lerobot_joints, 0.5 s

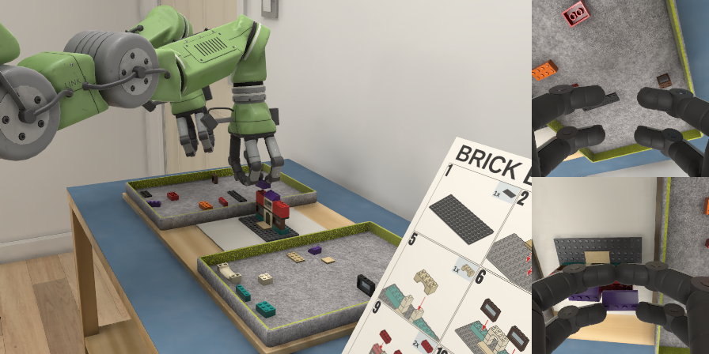R joints -30 21 66 12 38 -128 -15, 552 40 86, 2 -14 -99, 1 99 -14, 0, tips 18 -9 130, 18 4 130, -18 20 131, -18 -20 130. L joints 9 -20 77 61 59 -135 -70, 524 232 101, 22 -10 -97, 42 91 0, 23, tips 18 20 130, 18 -19 131, -18 -20 131, -18 20 131. Torso joints 665. Base. Camera 113 -865 425, 43 85 -31, 89 -45 1
{"right_j1.pos": -30.2, "right_j2.pos": 21.3, "right_j3.pos": 65.7, "right_j4.pos": 12.4, "right_j5.pos": 38.3, "right_j6.pos": -128.2, "right_j7.pos": -14.9, "right_grip.pos": 0, "right_thumb_x.pos": 18.4, "right_thumb_y.pos": -9.2, "right_thumb_z.pos": 129.8, "right_index_x.pos": 18.4, "right_index_y.pos": 3.8, "right_index_z.pos": 129.8, "right_middle_x.pos": -18.4, "right_middle_y.pos": 20.3, "right_middle_z.pos": 130.7, "right_ring_x.pos": -18.4, "right_ring_y.pos": -19.8, "right_ring_z.pos": 130.1, "left_j1.pos": 8.7, "left_j2.pos": -19.5, "left_j3.pos": 76.9, "left_j4.pos": 61.0, "left_j5.pos": 58.5, "left_j6.pos": -135.0, "left_j7.pos": -70.3, "left_grip.pos": 18, "left_thumb_x.pos": 18.0, "left_thumb_y.pos": 19.7, "left_thumb_z.pos": 130.4, "left_index_x.pos": 18.4, "left_index_y.pos": -19.5, "left_index_z.pos": 130.6, "left_middle_x.pos": -18.4, "left_middle_y.pos": -20.0, "left_middle_z.pos": 130.6, "left_ring_x.pos": -18.4, "left_ring_y.pos": 19.8, "left_ring_z.pos": 130.6, "t1.pos": 665.4, "forward.pos": 0.0, "left.pos": 0.0, "turn_left.pos": 0.0}

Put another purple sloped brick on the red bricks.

{"right_j1.pos": -29.9, "right_j2.pos": 20.0, "right_j3.pos": 65.7, "right_j4.pos": 13.3, "right_j5.pos": 37.8, "right_j6.pos": -127.4, "right_j7.pos": -16.2, "right_grip.pos": 0, "right_thumb_x.pos": 18.4, "right_thumb_y.pos": -7.4, "right_thumb_z.pos": 129.5, "right_index_x.pos": 18.4, "right_index_y.pos": 1.8, "right_index_z.pos": 128.4, "right_middle_x.pos": -18.4, "right_middle_y.pos": 17.0, "right_middle_z.pos": 129.1, "right_ring_x.pos": -18.4, "right_ring_y.pos": -16.3, "right_ring_z.pos": 129.2, "left_j1.pos": 8.6, "left_j2.pos": -19.4, "left_j3.pos": 76.8, "left_j4.pos": 60.9, "left_j5.pos": 58.4, "left_j6.pos": -134.9, "left_j7.pos": -70.3, "left_grip.pos": 18, "left_thumb_x.pos": 18.0, "left_thumb_y.pos": 19.4, "left_thumb_z.pos": 129.6, "left_index_x.pos": 18.4, "left_index_y.pos": -19.8, "left_index_z.pos": 131.0, "left_middle_x.pos": -18.4, "left_middle_y.pos": -20.6, "left_middle_z.pos": 130.3, "left_ring_x.pos": -18.4, "left_ring_y.pos": 20.2, "left_ring_z.pos": 130.3, "t1.pos": 665.4, "forward.pos": 0.1, "left.pos": 0.0, "turn_left.pos": 0.0}
